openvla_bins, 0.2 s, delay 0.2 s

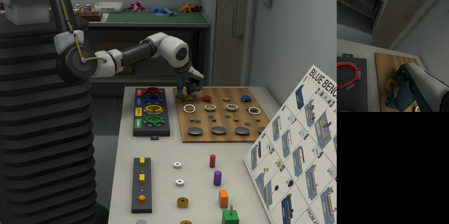R 62 -51 1499, -3 92 39, 58 -30 76, 16, tips 17 25 107, 17 69 108, 6 43 74, -10 40 66, -21 39 60. Base. Camera 551, 2 -92 -39

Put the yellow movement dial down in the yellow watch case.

129 128 128 128 129 128 0 128 132 128 128 124 128 128 128 128 128 128 128 128 128 128 128 128 128
